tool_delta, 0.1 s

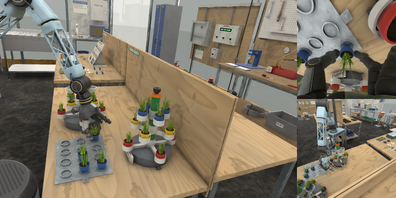R -235 600 917, 26 96 -8, 29 0 96, 41, tips 0 -33 176, 30 125 157, 0 32 178, -30 123 159. Camera 1408, 4 37 93, 99 -10 0

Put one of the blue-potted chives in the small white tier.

R499500498500500500484t500505499i500493506m500493498r500496503
